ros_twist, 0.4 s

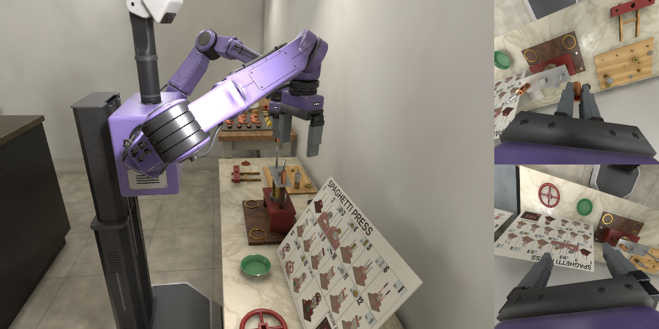R 438 -312 412, 0 0 -100, -41 91 0, 94. L 474 61 312, 0 0 -100, 50 87 0, 16. Base. Camera 229 -991 673, 12 90 -41, 99 -12 1

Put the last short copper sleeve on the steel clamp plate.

right_twist: {linear: {x: 0.000, y: 0.000, z: 0.000}, angular: {x: 0.00, y: 0.00, z: 0.00}}
right_gripper: {position: 0.094}
left_twist: {linear: {x: -0.010, y: -0.060, z: -0.002}, angular: {x: 0.00, y: 0.01, z: -0.03}}
left_gripper: {position: 0.000}
cmd_vel: {linear: {x: 0.000, y: 0.000}, angular: {z: 0.000}}
